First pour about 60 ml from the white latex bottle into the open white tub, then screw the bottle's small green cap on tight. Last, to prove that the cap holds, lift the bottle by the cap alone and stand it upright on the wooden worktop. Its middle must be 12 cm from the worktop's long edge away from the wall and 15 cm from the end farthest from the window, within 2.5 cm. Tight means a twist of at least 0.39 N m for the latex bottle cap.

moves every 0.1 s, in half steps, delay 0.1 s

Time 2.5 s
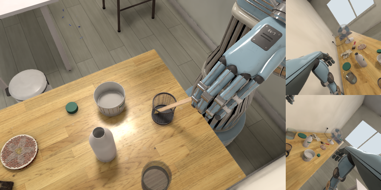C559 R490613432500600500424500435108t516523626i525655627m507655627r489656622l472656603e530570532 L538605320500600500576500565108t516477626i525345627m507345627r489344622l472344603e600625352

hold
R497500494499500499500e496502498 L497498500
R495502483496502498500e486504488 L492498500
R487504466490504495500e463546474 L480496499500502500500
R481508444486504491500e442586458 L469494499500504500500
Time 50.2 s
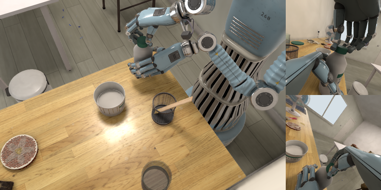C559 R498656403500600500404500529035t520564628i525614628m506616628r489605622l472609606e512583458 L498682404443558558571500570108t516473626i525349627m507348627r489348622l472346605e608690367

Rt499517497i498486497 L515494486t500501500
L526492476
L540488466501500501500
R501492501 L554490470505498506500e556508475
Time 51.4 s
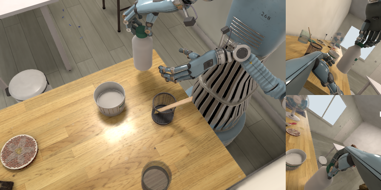C559 R497640398500600500404500529034t518564627i524614628m506616628r489605622l472609606e518575457 L526679400429534561565500576108t516473626i525349627m507348627r489348622l472346605e645701373

R491538452 L504502502501500501500
R494552467501498504500
R496554481
R499540493 L500498500
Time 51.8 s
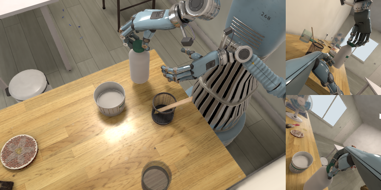C559 R494646386498600502404498528034t517564627i525614628m507616628r489605622l472609606e519579445 L528680401427530562565500576108t516473626i525349627m507348627r489348622l472346605e648701375

R501524499499500501500
R501510501
hold
hold
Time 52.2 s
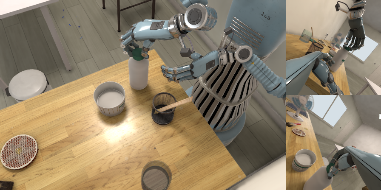C559 R494653385497600501404497528034t517564627i525614628m507616628r489605622l472609606e518582443 L528679401427530562565500576108t516473626i525349627m507348627r489348622l472346605e648701375

hold
hold
hold
hold
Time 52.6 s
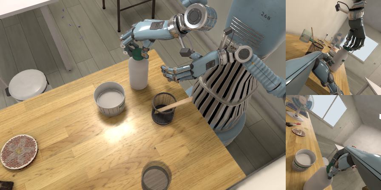C559 R494653385497600501404497528034t517564627i525614628m507616628r489605622l472609606e518582443 L528680401427530562565500576108t516473626i525349627m507348627r489348622l472346605e648701375

hold
hold
R501502499
R502508496501500499500
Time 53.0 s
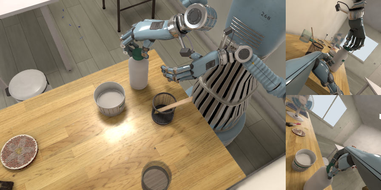C559 R494653385497600501404497528034t517564627i525614628m507616628r489605622l472609606e518582443 L528680401427530562565500576108t516473626i525349627m507348627r489348622l472346605e648701375

R502512496
R501514499
R503510500
R503506500
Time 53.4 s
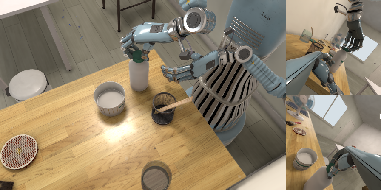C559 R494655385498600502404497528034t517564627i525614628m507616628r489605622l472609606e518584441 L528680400427530562565500576108t516473626i525349627m507348627r489348622l472346605e648701375

R500502500
hold
hold
hold
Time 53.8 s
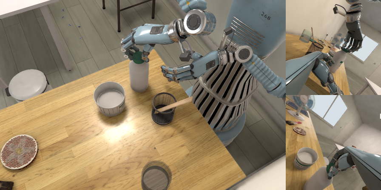C559 R494656384497600502404497528034t517564627i525614628m507616628r489605622l472609606e518584441 L528679400427530562565500576108t516473626i525349627m507348627r489348622l472346605e648701375

hold
R501502501t500511498i499491498m500493498
Rt501500500i500499500m500499500r500499500
Rt500498500i500502500m500502500r500502500l500502500
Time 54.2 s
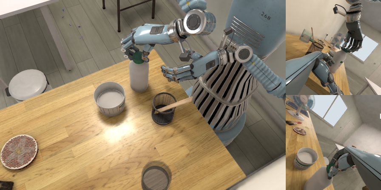C559 R494656384497600502404497528035t517564627i525615628m507616628r489605622l472609606e518584441 L528680400427530562565500576108t516473626i525349627m507348627r489348622l472346605e648701375

Rt500496501i500504500m500504500r500505500l500505500
Rt499490501i500511500m500510500r500516500l500516500
R500500500t499480500i499520499m500516500r500524500l500524500
Rt499485500i500514499m500513499r500521500
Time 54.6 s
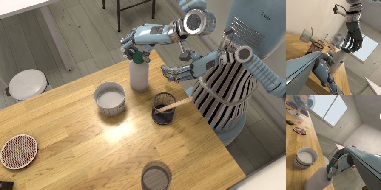C559 R495656385498600502404497528046t517558628i525621628m506622628r489612623l472617607e518585441 L528680400427530562565500576108t516473626i525349627m507348627r489348622l472346605e648701375

Rt500493500i500506499m500506499r500513499
Ri500499500l501503500
Rm500499500
Ri500499500
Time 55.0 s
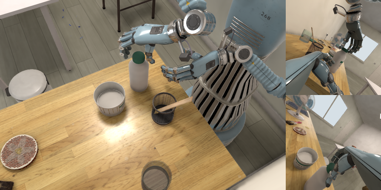C559 R494656385497600502404497528073t516544628i525634627m507634627r489634622l472636606e518585441 L528680401427530562565500576108t516473626i525349627m507348627r489348622l472346605e648701375

hold
R500494500
R501484501e507488502
R501466501e511478506
